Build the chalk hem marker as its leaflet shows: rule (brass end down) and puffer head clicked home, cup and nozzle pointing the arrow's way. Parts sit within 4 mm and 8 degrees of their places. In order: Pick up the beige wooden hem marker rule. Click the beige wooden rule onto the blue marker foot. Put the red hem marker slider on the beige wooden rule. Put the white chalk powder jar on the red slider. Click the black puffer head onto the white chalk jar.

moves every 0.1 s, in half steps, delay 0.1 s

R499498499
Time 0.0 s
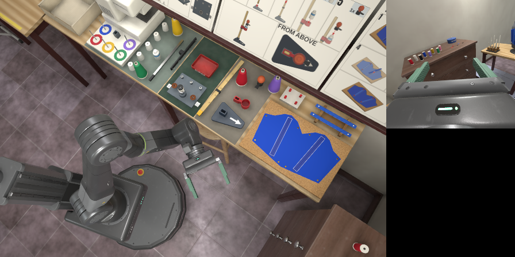C572 R493733265540507409409513461110e426655290

B503500500
B509501500
B519502500
B529503500
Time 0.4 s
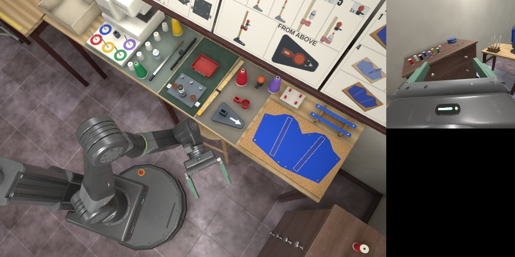C572 R495733265540507409409513461110e428655290

B538504500
B546505500
B553506499
B558506499
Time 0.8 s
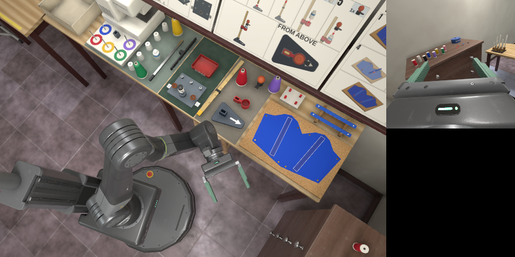C572 R512733261540507409409513461110e443655287

B563507500
B567507500
B569508500
B569508499
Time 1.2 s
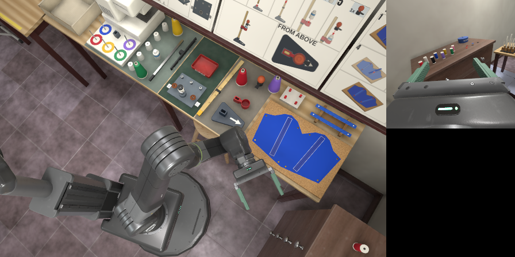C572 R540733255540507409409513461110e470655281

B568507499
R497500497 B566507500
B563507500
B558506500
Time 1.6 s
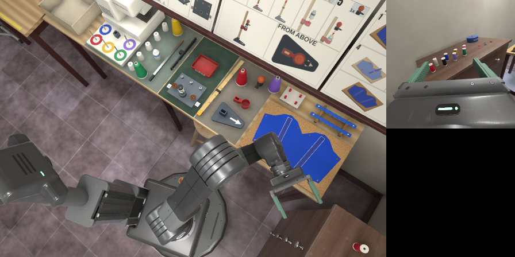C572 R569734249540507408409513461110e499655275

B552505500
B545505500
B537504499
B528503499
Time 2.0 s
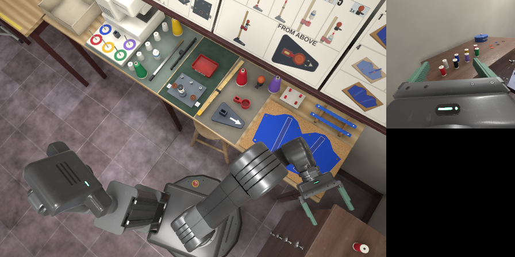C572 R590734245540507408409513462110e521655271

B518502500
B509501500
hold
hold
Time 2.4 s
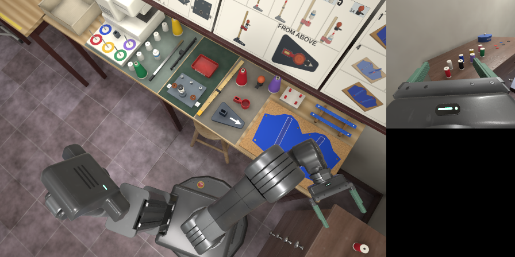C572 R597734243539507408409513462110e530655269

hold
hold
R490506510503502500500
R479512524504504501500
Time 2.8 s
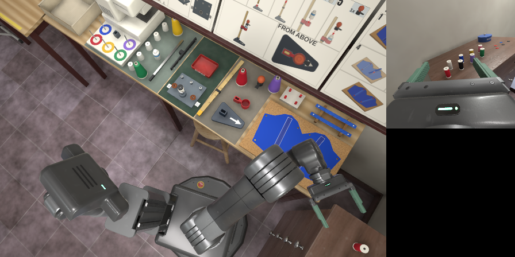C572 R596734243539507408409513462110e530655269

R464524544507508501500
R451534559511512503500
R441542572513514504500
R437544579514516503500
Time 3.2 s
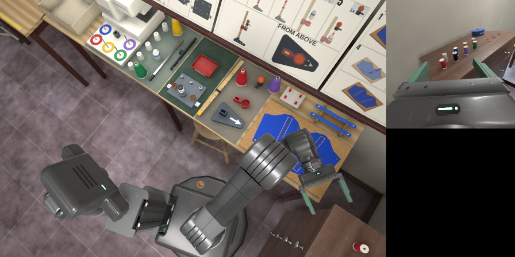C572 R588740254533514407406514469110e528657276

R434546581516516504500
R434546581516516504500
R434548581516516504500
R434548581517516503460
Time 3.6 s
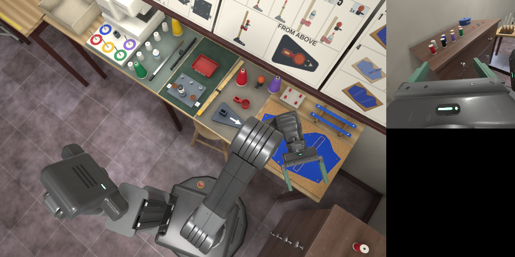C572 R574750272522524406403514481110e523662288

R433546583518516504460
R433544583517516503460
R433544583517516503460
R433544583518516502460
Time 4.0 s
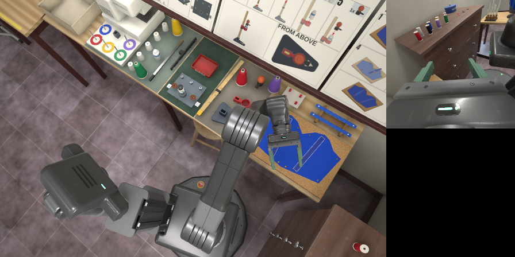C572 R560760291511536407401514493076e517667299

R434544584518516502471
R433542586520516503500
R433540586521518502500
R433538586520518500500
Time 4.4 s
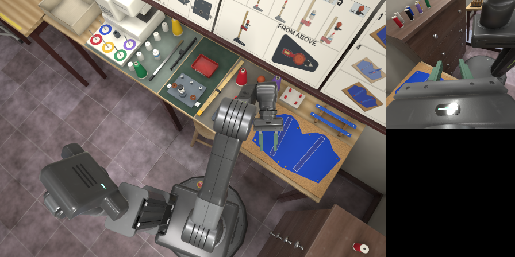C572 R546769310500548412401512506041e511673308

R434538587518516499500
R434536587518516499500
R434534587518518499500
R436534589518518499500
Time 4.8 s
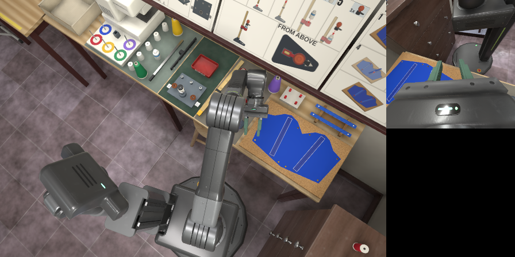C572 R531777329491559420403511519041e505679315

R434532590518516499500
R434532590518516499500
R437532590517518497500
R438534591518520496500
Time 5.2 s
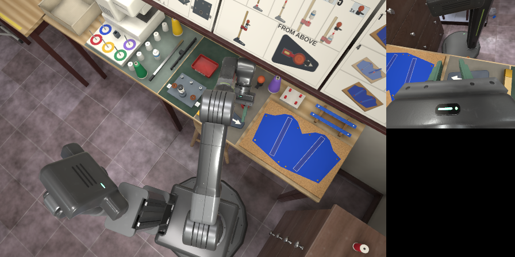C572 R517785348483569429406510532041e499686321

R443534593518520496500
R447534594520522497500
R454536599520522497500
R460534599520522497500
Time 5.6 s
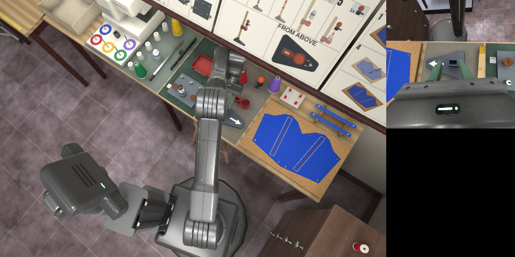C572 R504792369475577442412507547041e495695328

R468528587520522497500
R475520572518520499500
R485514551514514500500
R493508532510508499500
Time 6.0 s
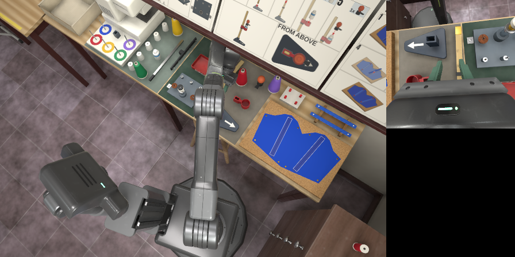C572 R497798387469584456420502559041e492705332

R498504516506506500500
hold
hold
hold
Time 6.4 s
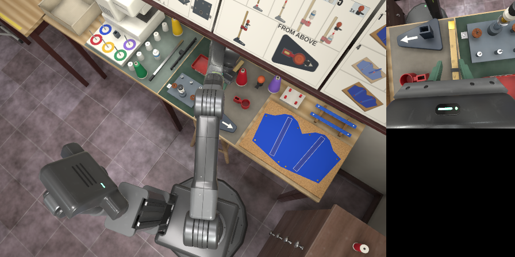C572 R497799390468585459422500562041e492707333

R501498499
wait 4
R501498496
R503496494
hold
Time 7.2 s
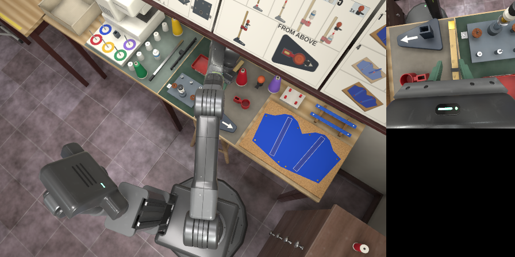C572 R497799390468586459422500562041e492707333

hold
hold
R493510496
R486522491
R482532487
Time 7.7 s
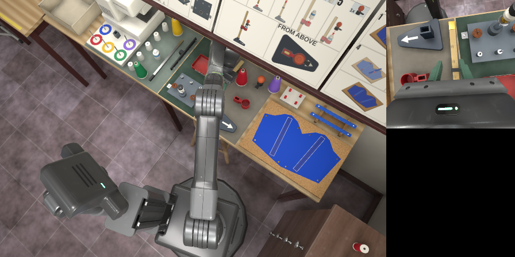C572 R496799390468586459422500562041e492707333

R482534487501498499500
R482538484
R482538484
R485532484
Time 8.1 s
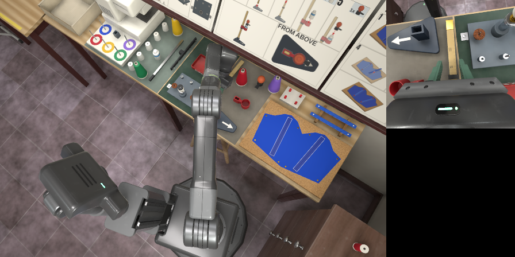C572 R492807387469586459421501561041e490708334

R490522487
R496512490
hold
hold
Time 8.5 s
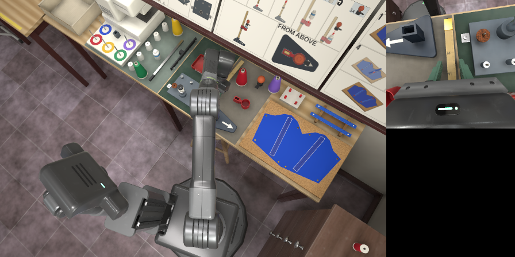C572 R490813385469586459421501561041e488709334

R501498499500500500468
hold
hold
hold
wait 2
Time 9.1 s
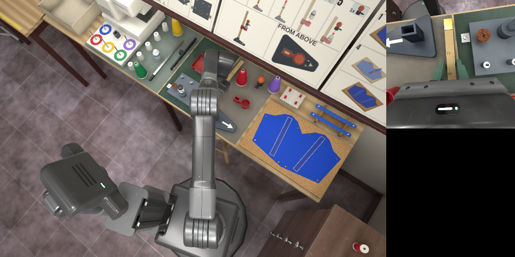C572 R489813385469586459421501561020e488709334

hold
hold
R500484497
R500468497
R497458491509498497500
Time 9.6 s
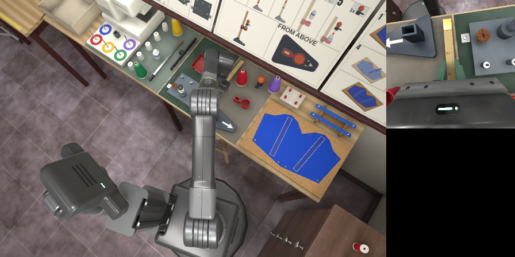C572 R489812385469586459421501561019e488708334

R492456483517496494500
R486458477526492492500
R483464472530490490500
R483468472534490489500
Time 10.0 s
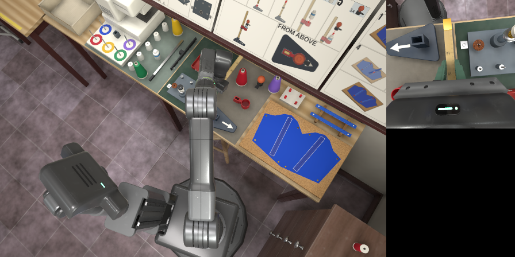C572 R488803382473591468419497559019e486694328

R486470472535490490500
R488470473535490493500
R489472474535490493500
R492472477535492493500
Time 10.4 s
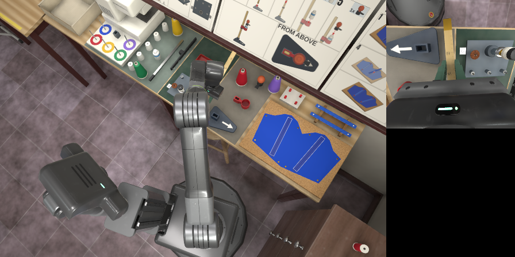C572 R484797376481598491414488550019e481676315

R493474479535492496500
R496476479537492497500
R496476479537492497500
R495476480537494497500
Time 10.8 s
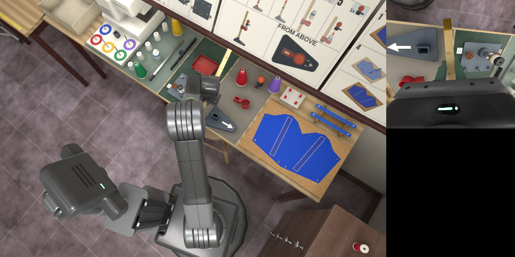C572 R482792372484597516411479540019e479664303

R493478482537496497500
R495480480537496497500
R497478480537498495500
R503474483535502493500
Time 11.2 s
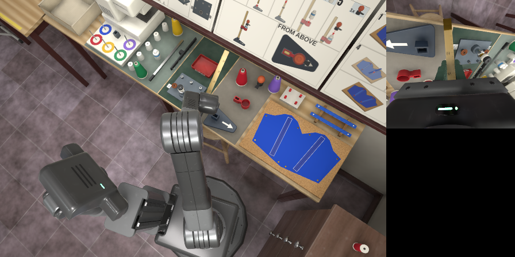C572 R481787368485590542409471530019e478656294

R504472484534506489500
R509472486533508485500
R511470486531510483500
R518468487527516482500
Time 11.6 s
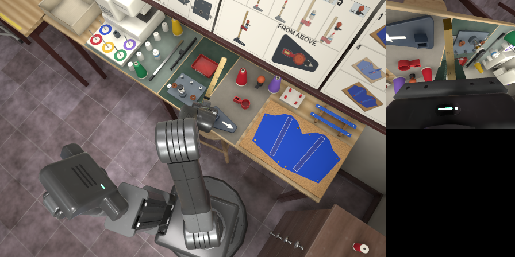C572 R481782365494577564407472525019e476653287

R521470487523518478500
R524470487519520476500
R527474488516524476500
R533478488512526475500
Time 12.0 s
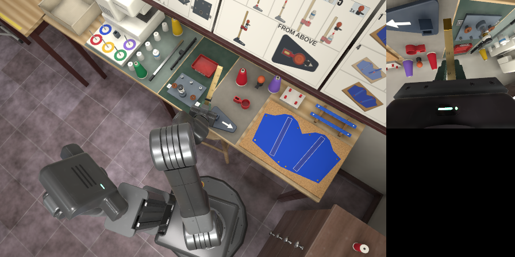C572 R486775363514564576407482533019e474650283

R533482488509526475500
R530486488506524480500
R524492487503520483500
R517496492502514487500
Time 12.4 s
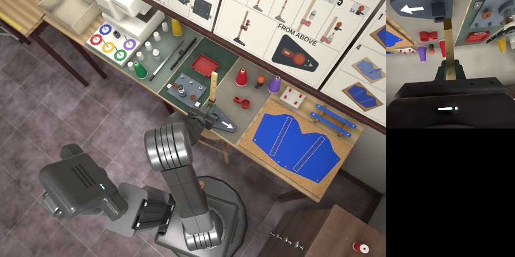C572 R492771361539554575413495549019e471651284

R511498494500508492500
R507498496501504496500
hold
hold
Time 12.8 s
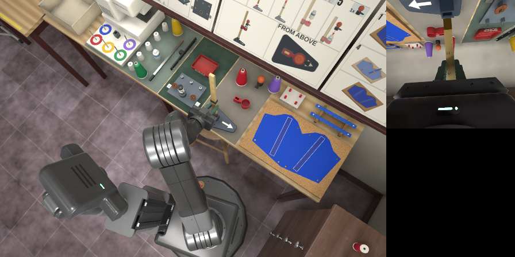C572 R495771360548550572417500555019e470652286

R501500499
hold
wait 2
R501506499
R500516500
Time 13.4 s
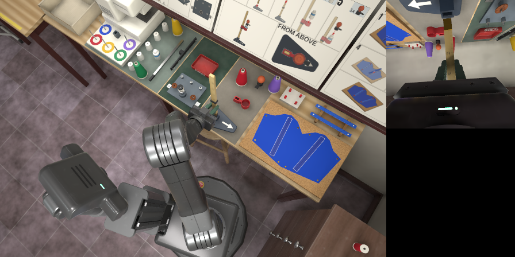C572 R495771360548550572417500555019e470653286

R500522500
R500524497
R500530497
R501534499
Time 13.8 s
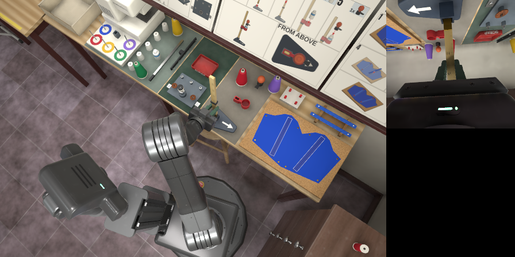C572 R495776360548550572417500555019e468656291

R501532499
R501524496
R501512496
hold
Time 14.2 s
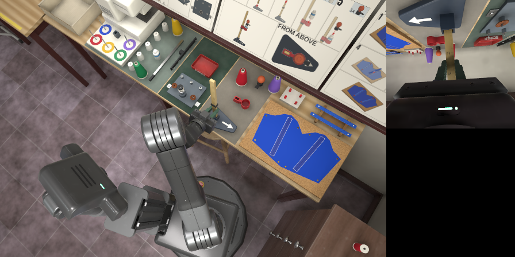C572 R495783360548550572417500555019e466661297

R501500499
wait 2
R501504499
R501508499
R501512499
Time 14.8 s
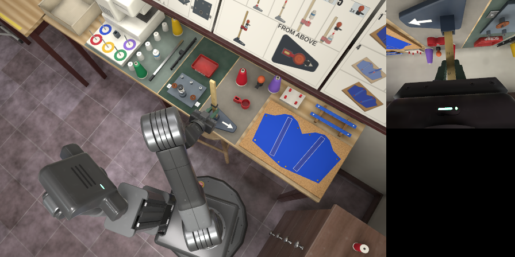C572 R495783360548550572417500555019e465661298

R501516499
R501498499500500500500
R503498500499500501500
hold
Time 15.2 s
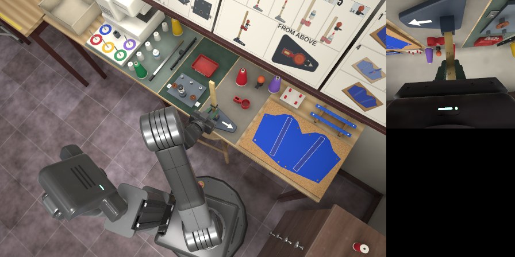C572 R494783360549549573417500556019e465662298

hold
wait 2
R501496499499500501500
R501492499
hold
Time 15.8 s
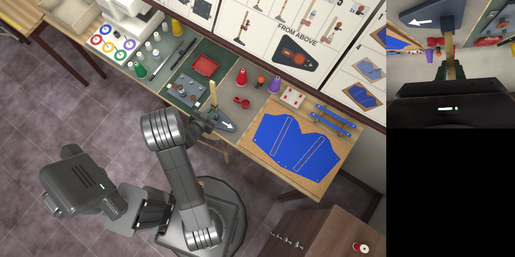C572 R494783360548549572417500556019e465661298

hold
hold
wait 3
R501496496
R501500496501500499511
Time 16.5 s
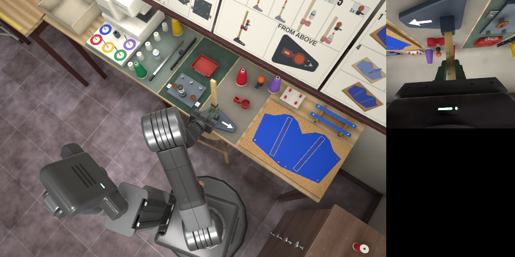C572 R495783360548551572417500555019e466661297

hold
hold
hold
hold
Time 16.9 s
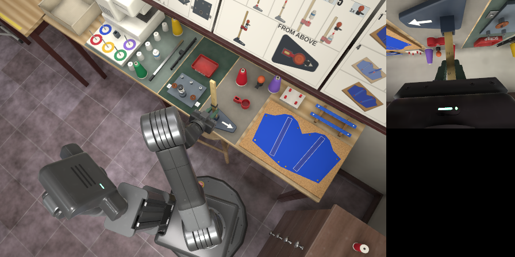C572 R494783360548550572417500555019e465661298

hold
hold
hold
R493496487
R485492473
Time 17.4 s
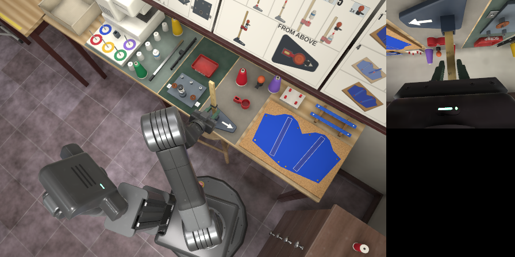C572 R494783360548550572417500556030e465661298

R476490459499500501500
R474490456499500504500
R482500467496504510500
R493510484493506518500
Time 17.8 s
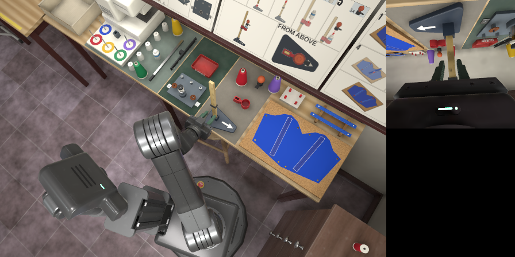C572 R489781352547552571417499556030e462658293

R504520496491508528500
R507522496491508534500
R509520492493508535500
R507520485493510535500
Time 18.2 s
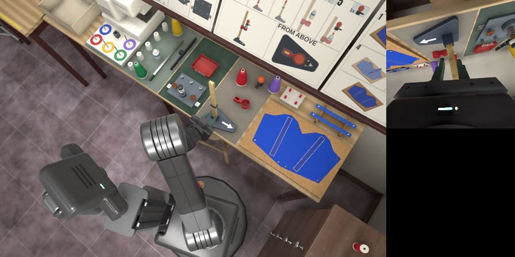C572 R490786351539565565422485561030e467656291

R510520473493510535500
R513518465493512535540
R516518459493512535500
R514516461494512534500
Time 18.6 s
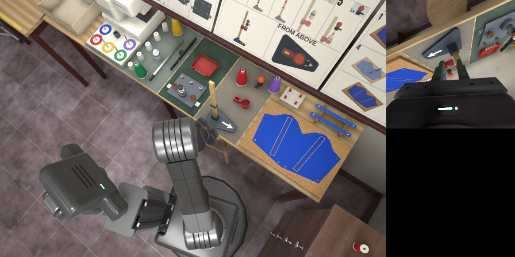C572 R492790345526577559434470568030e475653288

R514514463494514534500
R517512469493514535500
R520510475491514534500
R520506480493514532500e533496496
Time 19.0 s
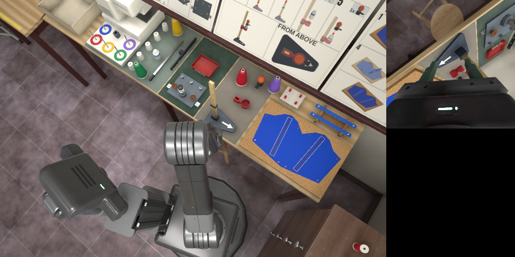C572 R495793338510584553450458576070e482652286

R520502483490516532500e525498497
R520502483488516531500e527498496
R523498489488518531500
R524496493487518530500
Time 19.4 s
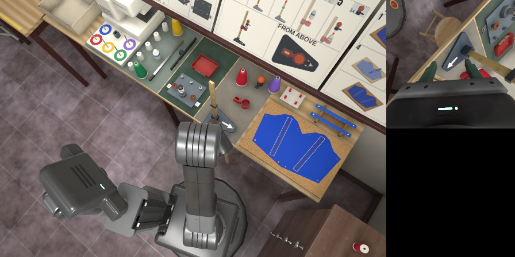C572 R499794335495589546470455584070e489651285

R523492497487518530500
R521492502487520530500
R523490509488520528500
R523488512488520528500
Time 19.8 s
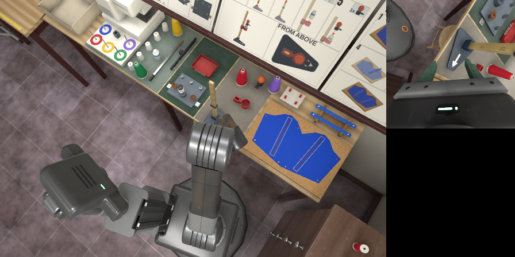C572 R504792335481590539493459591070e496651284

R525488517488522528500
R527490521488522528500
R529494527491522528500
R534498531493524527500
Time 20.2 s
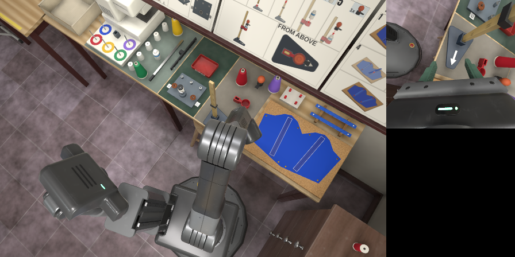C572 R509790340468588535516468594070e502653285

R536504534494524528500
R538506539494524528500
R542510543497524528500
R542512546498524527500
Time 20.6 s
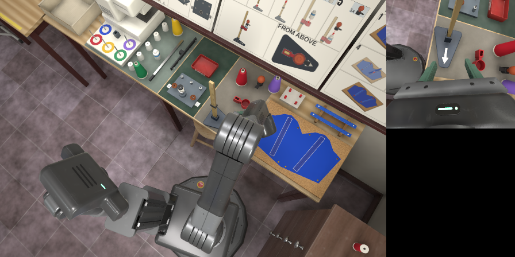C572 R518791348457582538539479590070e512659291

R545516548501526527500
R546516550501526527500
R548516549501526527500
R546516547503524525500
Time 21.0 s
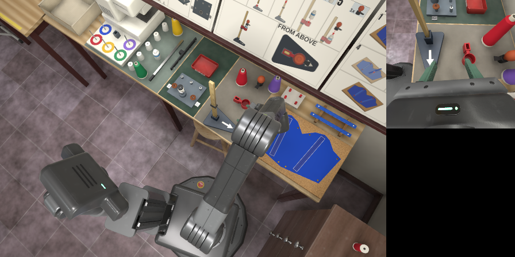C572 R527795359449572546558489581070e524669297

R542516543503522523500
R535514536504520518500
R524508524504514513500
R514504514503508509500
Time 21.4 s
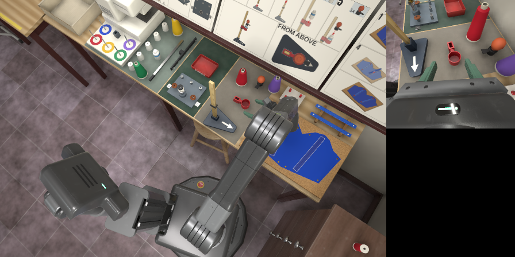C572 R536798368446563556571498570070e533678301

R507502507501504504500
hold
hold
hold
hold
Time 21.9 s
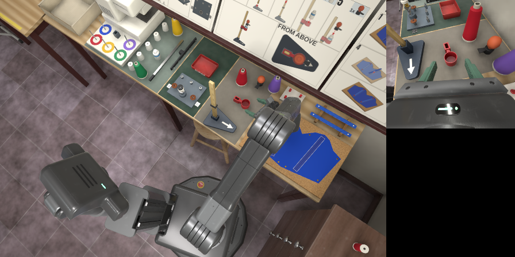C572 R537799369446561558573500569070e535681302

hold
hold
R497498500
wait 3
R494510503
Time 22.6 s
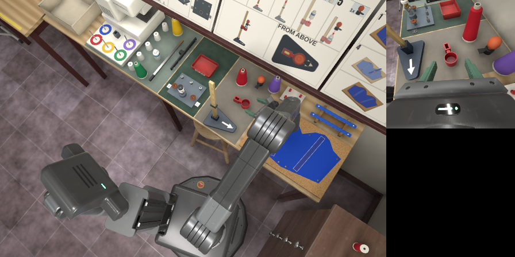C572 R537799369446561558573500569070e535681302

R489522508500502500500
R483532514
R480534517
R477534520500502500500
